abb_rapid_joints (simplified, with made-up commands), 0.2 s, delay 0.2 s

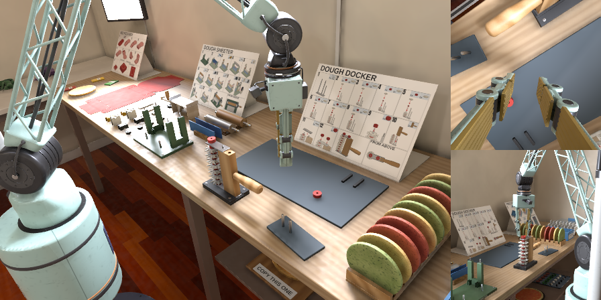R joints 37 29 106 1 47 3, 599 -429 149, -1 2 -100, 65 76 1, 40. Torso joints 88. Camera -23 -1017 672, 50 71 -50, 76 -63 -13
MoveAbsJ [37.3,28.7,105.7,0.7,46.5,2.6], v10, fine, tool0;
g_MoveTo 40.4;
Set_torso [88.0];

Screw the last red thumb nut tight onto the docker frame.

MoveAbsJ [39.0,35.3,101.1,0.3,43.4,-33.0], v300, fine, tool0;
